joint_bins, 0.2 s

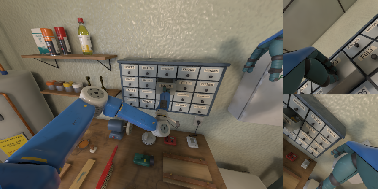R joints 106 76 -57 90 -89 97 -140, 562 -254 190, 0 0 -100, 100 0 0, 96, tips 15 -12 123, 21 106 124, 4 106 125. L joints 91 39 -103 100 -34 -102 119, 691 38 21, 100 8 0, 0 0 -100, 7, tips 15 -33 124, 21 -56 126, 4 -56 125. Torso joints 870. Camera 143 24 271, 85 26 -45, 29 -96 0

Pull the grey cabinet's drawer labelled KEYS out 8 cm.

128 128 128 128 128 128 128 255 128 128 128 128 128 128 128 128 128 128 128 128 128 128 128 128 0 126 137 131 129 122 130 128 127 130 128
